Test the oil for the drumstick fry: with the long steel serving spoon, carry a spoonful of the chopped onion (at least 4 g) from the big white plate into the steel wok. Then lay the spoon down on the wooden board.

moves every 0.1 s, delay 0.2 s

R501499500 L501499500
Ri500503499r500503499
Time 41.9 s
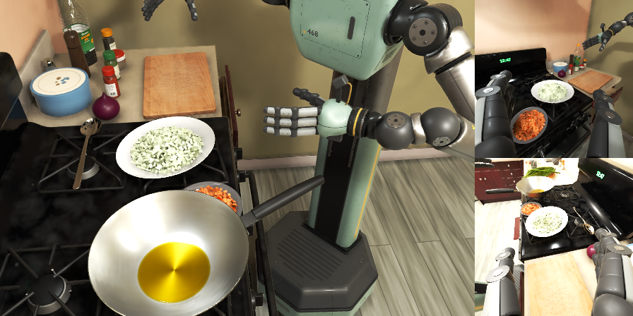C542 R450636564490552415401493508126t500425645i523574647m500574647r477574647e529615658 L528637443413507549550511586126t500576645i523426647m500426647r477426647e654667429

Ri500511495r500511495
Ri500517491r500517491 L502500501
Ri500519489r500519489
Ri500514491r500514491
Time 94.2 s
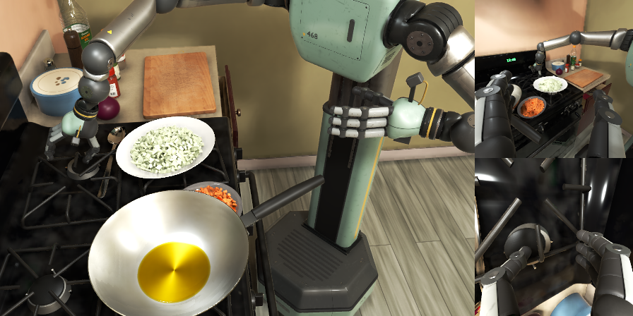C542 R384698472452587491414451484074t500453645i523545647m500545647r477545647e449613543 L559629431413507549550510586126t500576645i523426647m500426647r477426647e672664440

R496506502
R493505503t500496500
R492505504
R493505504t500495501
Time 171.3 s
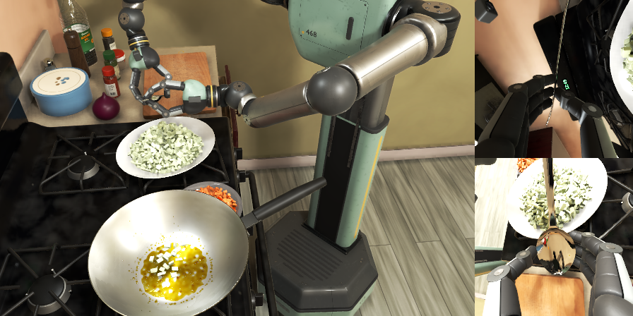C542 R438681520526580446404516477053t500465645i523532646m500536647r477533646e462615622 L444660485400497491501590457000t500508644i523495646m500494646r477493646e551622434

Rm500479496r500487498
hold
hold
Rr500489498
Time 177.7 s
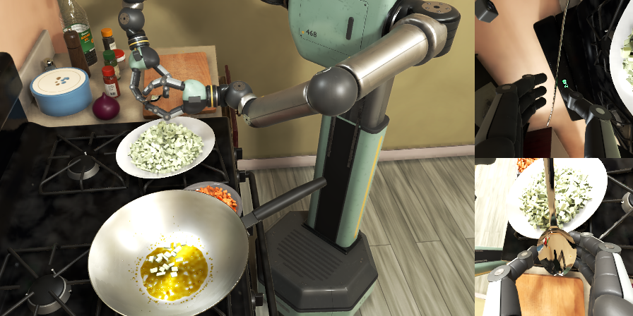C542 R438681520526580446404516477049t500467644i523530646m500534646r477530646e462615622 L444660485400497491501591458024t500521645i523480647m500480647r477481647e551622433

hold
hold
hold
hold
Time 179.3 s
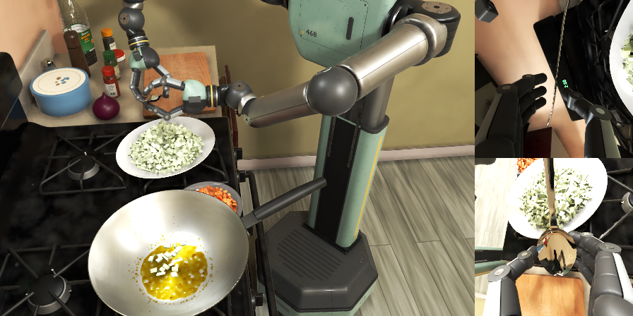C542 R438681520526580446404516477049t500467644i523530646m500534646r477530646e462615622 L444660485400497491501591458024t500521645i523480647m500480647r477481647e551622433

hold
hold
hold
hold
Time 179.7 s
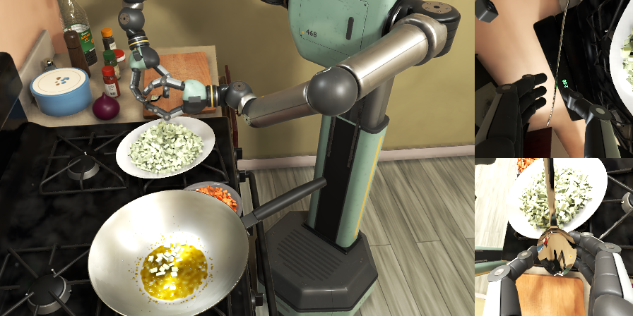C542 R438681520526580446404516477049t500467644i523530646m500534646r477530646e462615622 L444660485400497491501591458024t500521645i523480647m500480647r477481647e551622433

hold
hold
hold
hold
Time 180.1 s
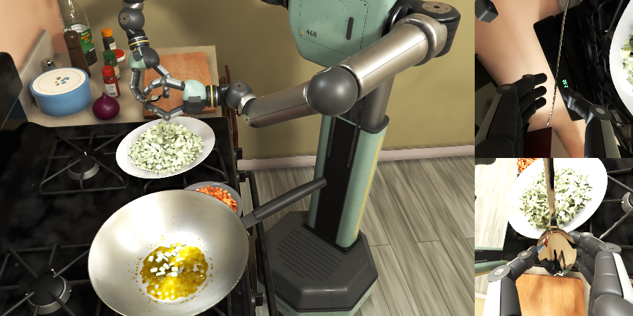C542 R438681520526580446404516477049t500467644i523530646m500534646r477530646e462615622 L444660485400497491501591458024t500521645i523480647m500480647r477481647e551622433

hold
hold
Rt500525493r500488497
hold
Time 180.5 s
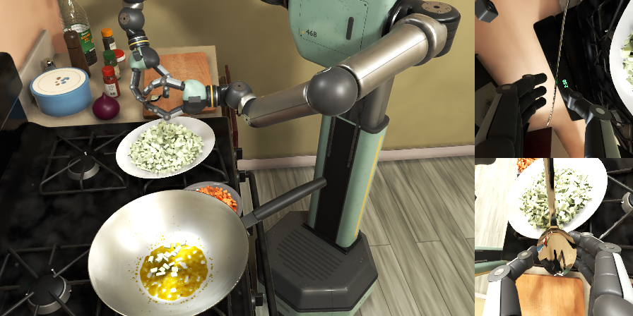C542 R438681520526580446404516477049t500467644i523530646m500534646r477530646e462615622 L444660485400497491501591458024t500521645i523480647m500480647r477481647e551622433

hold
hold
hold
hold
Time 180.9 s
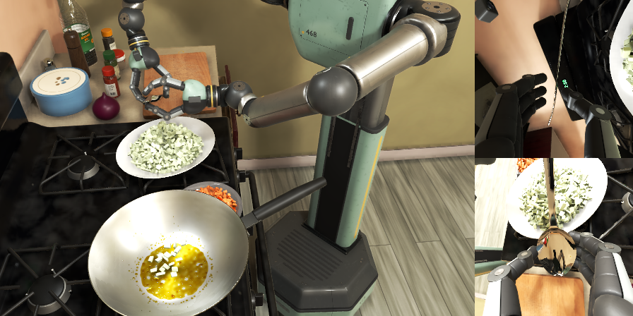C542 R438681520526580446404516477049t500467644i523529646m500533646r477529646e462615622 L444660485400497491501591458024t500521645i523480647m500480647r477481647e551622433

hold
hold
hold
hold
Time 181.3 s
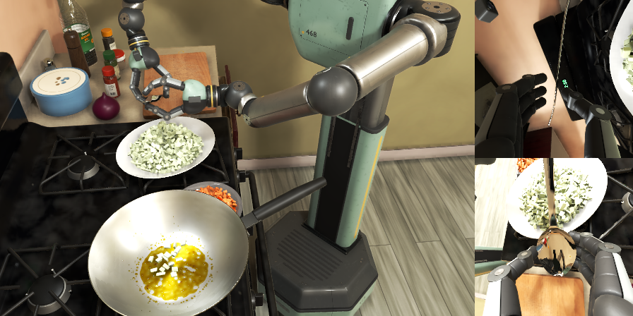C542 R438681520526580446404516477049t500467644i523529646m500533646r477529645e462615622 L444660485400497491501591458024t500521645i523480647m500480647r477481647e551622433

hold
hold
hold
hold
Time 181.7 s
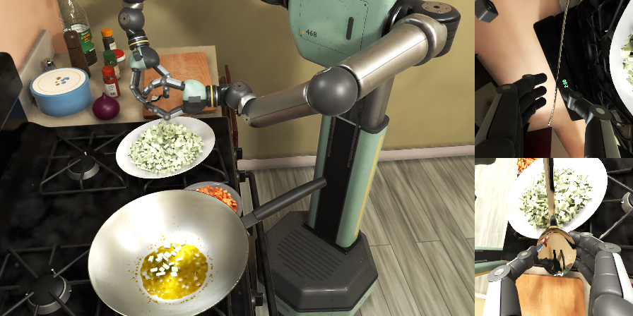C542 R438681520526580446404516477049t500467644i523529646m500533646r477529645e462615622 L444660485400497491501591458024t500521645i523480647m500480647r477481647e551622433

hold
hold
hold
L509500501t500502500i500499500m500499500r500498500e502506498
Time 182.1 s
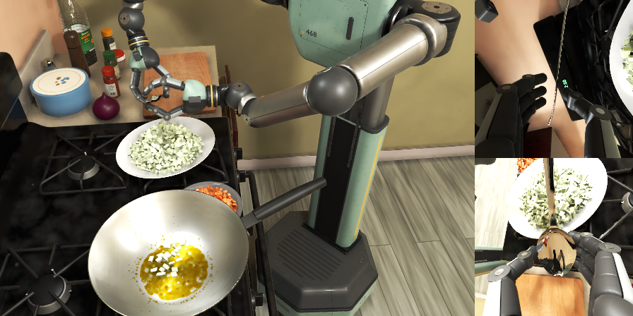C542 R438681520526580446404516477049t500467644i523529646m500533646r477529645e462615622 L444660485400497491501591458024t500521645i523480647m500480647r477481647e551622433

L517500502t500505500i500495500m500495500r500495500e505511495
L524499502t500508500i500492500m500492500r500492500e509515492
R502498501 L527496502r500493500e509515492
R502498509501500500500 L526491502e511514491
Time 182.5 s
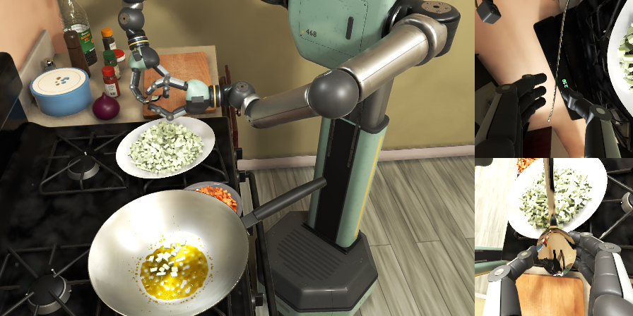C542 R438681520526580446404516477049t500467644i523529646m500533646r477529645e462615622 L447660485400497491502591458026t500523645i523479647m500479647r477479647e552624432

R502499519502499501500 L523485502e510510491
R502500530504499502500 L519480502e507501492
R503499538505499502500 L516477502
R503499542506499502500 L513479502
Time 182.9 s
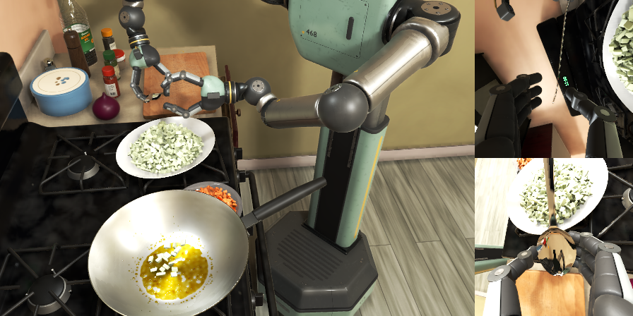C542 R438681524526581448404516477049t500467644i523529646m500533646r477529645e463616624 L457657486400497491502591458039t500529645i523472647m500472647r477472647e557629428

R503499543506499502500 L511485501
R502500543507499502500 L507491500
R502500542507499502500
R502500539506499502500e512498512
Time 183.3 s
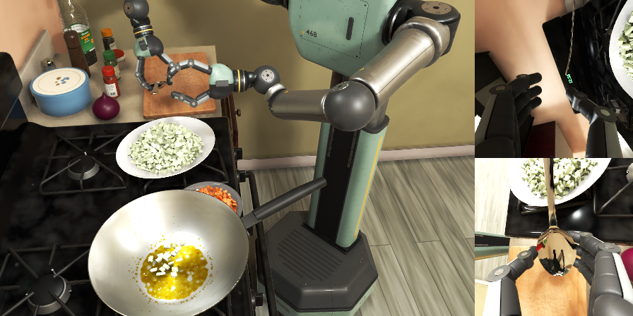C542 R439681541524586455404515477049t500467644i523529646m500533646r477529645e470617631 L462649487400497491502591458040t500529645i523472647m500472647r477472647e559626426

R502500536506499502500e513490510
R503502537507499503500e513484511
R503504540508499503500e514481511
R502504541508498503500e512482508
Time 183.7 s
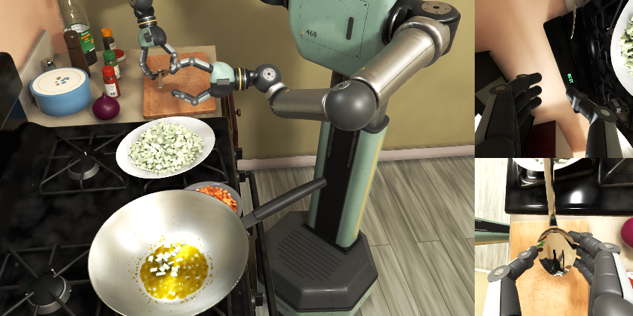C542 R438682559522590463404514478049t500467644i523529646m500533646r477529645e476616637 L463648487400497491501591458040t500529645i523472647m500472647r477472647e559626426

R503506541509498503500e512480507
R502508542510499503500e512476506
R503510542510499504500e512473503
R502510542510498504500e511469501
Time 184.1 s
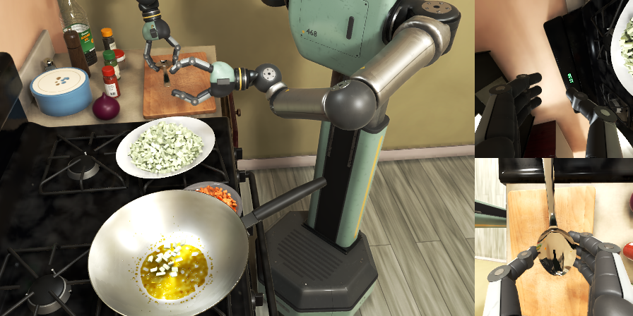C542 R439685577518595474403512477049t500467644i523529646m500533646r477529645e482608642 L463648487400497491501591458040t500529645i523472647m500472647r477472647e559625426

R503510541511498504500e508467497
R502511538511499504500e505469494
R503511535510499504500e504478495
R502510529507499503500
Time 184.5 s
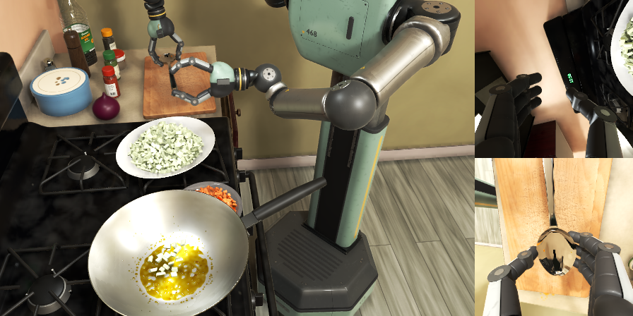C542 R439690595513599490403511476049t500467644i523529646m500533646r477529645e487595642 L463648487400497491501591458040t500529645i523472647m500472647r477472647e559625426

R502510522504499502500
R502511515
R502511511
R502507507
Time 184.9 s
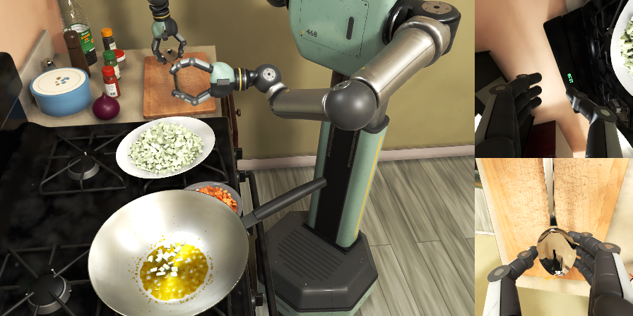C542 R439695608509600501403509476049t500467644i523529646m500533646r477529645e489588641 L463648487400497491501591458040t500529645i523472647m500472647r477472647e559626426

R502502503
hold
hold
hold
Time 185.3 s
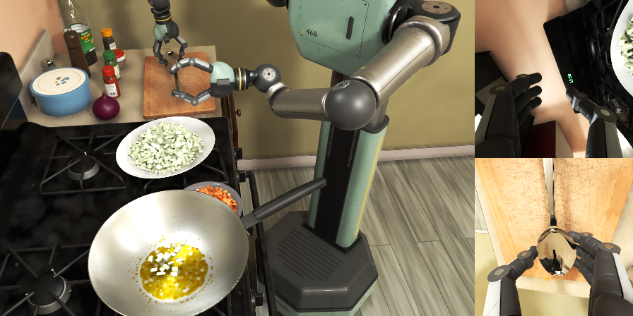C542 R439699611509600501403509476049t500467644i523529646m500533646r477529645e489589641 L463648487400497491501591458040t500529645i523472647m500472647r477472647e559626426

hold
hold
hold
hold
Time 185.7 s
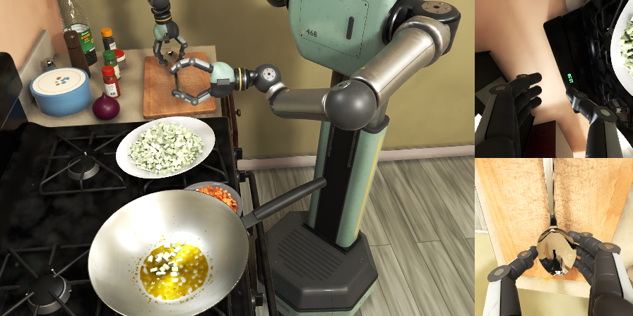C542 R439699611509600501403509476049t500467644i523529646m500533646r477529645e489589641 L463648487400497491501591458040t500529645i523472647m500472647r477472647e559626426

hold
hold
hold
hold
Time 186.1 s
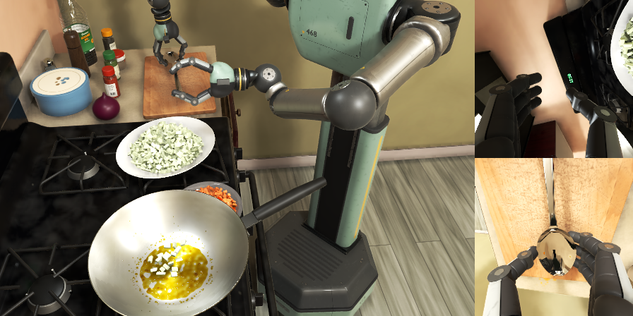C542 R439699611509600501403509476049t500467644i523529646m500533646r477529645e489589641 L463648487400497491501591458040t500529645i523472647m500472647r477472647e559626426

hold
hold
hold
hold
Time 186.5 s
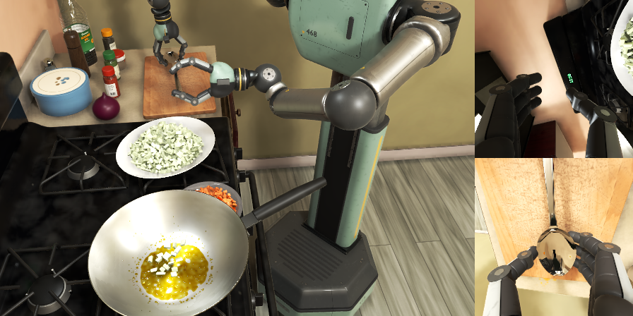C542 R439699611509600501403509476049t500467644i523529646m500533646r477529645e489589641 L463648487400497491501591458040t500529645i523472647m500472647r477472647e559626426

hold
hold
hold
hold
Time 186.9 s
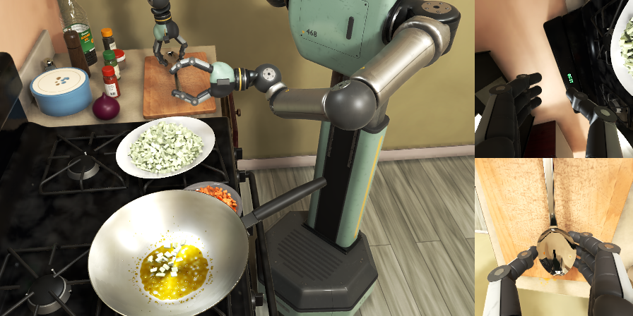C542 R439699611509600501403509476049t500467644i523529646m500533646r477529645e489589641 L463648487400497491501591458040t500529645i523472647m500472647r477472647e559626426

hold
R502500500
R502504500
R502508500
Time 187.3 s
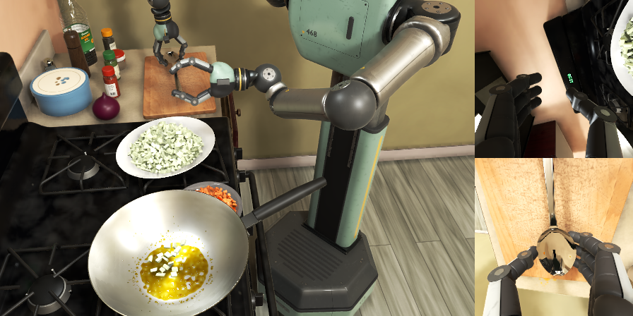C542 R439699611509600501403509476049t500467644i523529646m500533646r477529645e489589641 L463648487400497491501591458040t500529645i523472647m500472647r477472647e559626426

R501509500
R501508501
R502506500
R502504499
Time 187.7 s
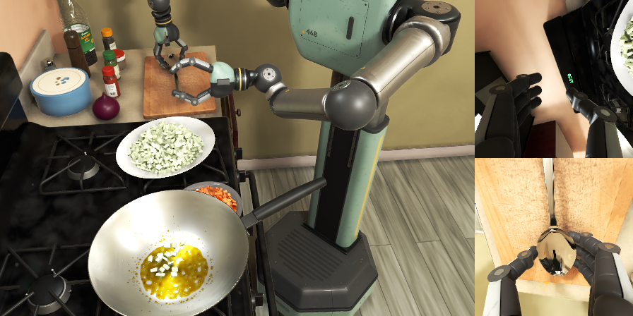C542 R439702611509600501403509476049t500467644i523529646m500533646r477529645e488590641 L463648487400497491501591458040t500529645i523472647m500472647r477472647e559626426

R502503500
R502503500
Rr500490498
hold
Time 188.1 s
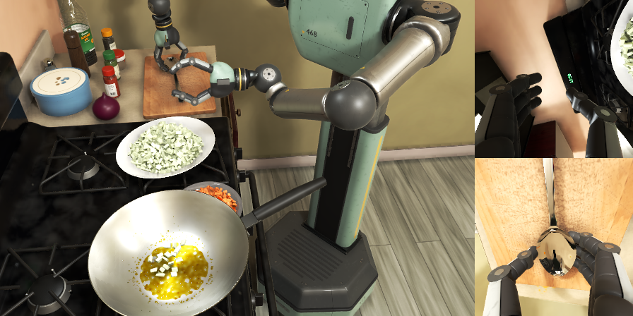C542 R439705611509600501403509476049t500467644i523529646m500533646r477529645e487591641 L463648487400497491501591458040t500529645i523472647m500472647r477472647e559626426

hold
hold
hold
hold
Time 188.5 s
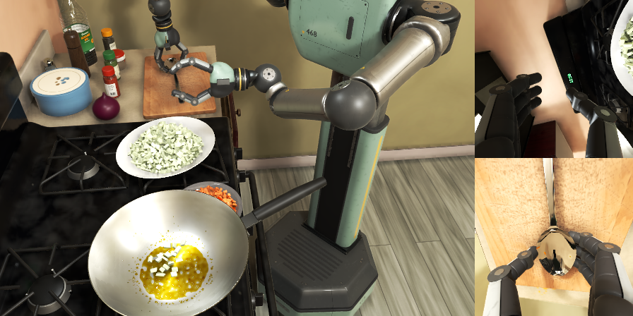C542 R439706611509600501403509476049t500467644i523529646m500533646r477529645e487591641 L463648487400497491501591458040t500529645i523472647m500472647r477472647e559626426

hold
hold
hold
hold
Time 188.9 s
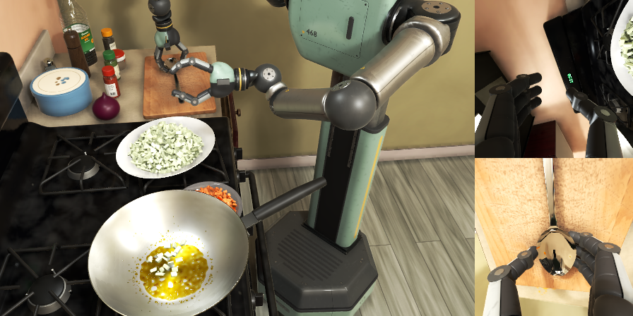C542 R439705611509600501403509476049t500467644i523529646m500533646r477529645e487591641 L463648487400497491501591458040t500529645i523472647m500472647r477472647e559626426

hold
hold
hold
hold
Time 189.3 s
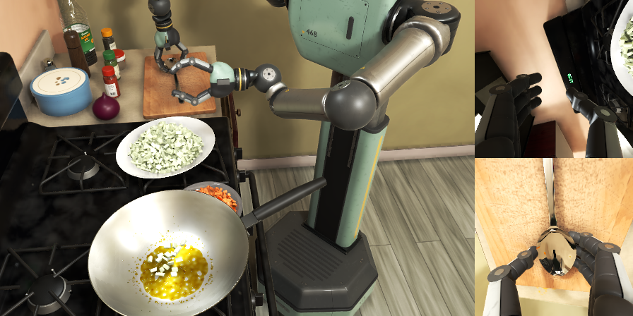C542 R439705611509600501403509476049t500467644i523529646m500533646r477529645e487591641 L463648487400497491501591458040t500529645i523472647m500472647r477472647e559626426

hold
hold
hold
hold
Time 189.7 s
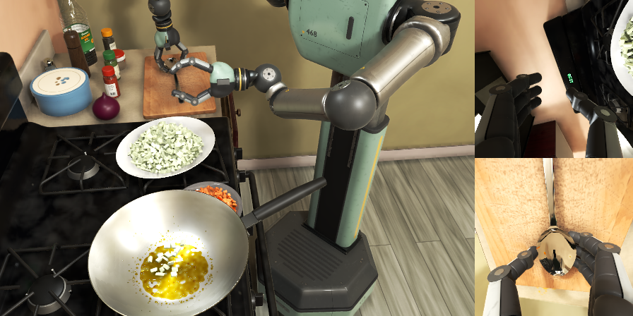C542 R439705611509600501403509476049t500467644i523529646m500533646r477529645e487591641 L463648487400497491501591458040t500529645i523472647m500472647r477472647e559626426

hold
hold
hold
hold
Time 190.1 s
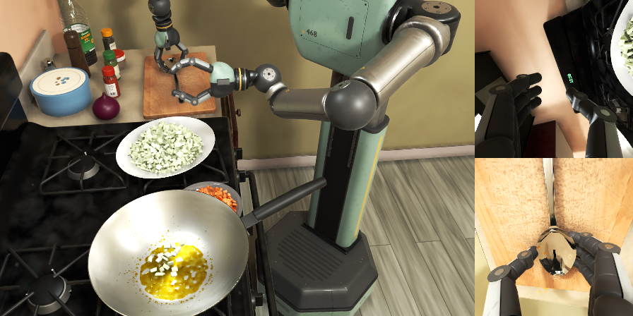C542 R439705611509600501403509476049t500467644i523529646m500533646r477529645e487591641 L463648487400497491501591458040t500529645i523472647m500472647r477472647e559626426

hold
hold
hold
hold
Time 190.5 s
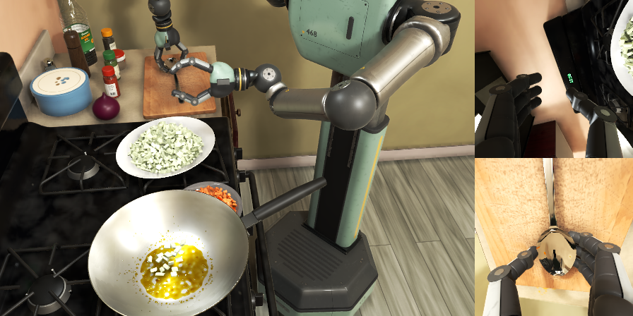C542 R439705611509600501403509476049t500467644i523529646m500533646r477529645e487591641 L463648487400497491501591458040t500529645i523472647m500472647r477472647e559626426

hold
hold
hold
hold
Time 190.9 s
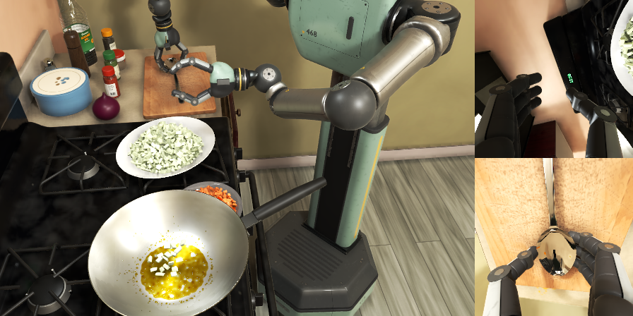C542 R439705611509600501403509476049t500467644i523529646m500533646r477529645e487591641 L463648487400497491501591458040t500529645i523472647m500472647r477472647e559626426

hold
hold
hold
hold
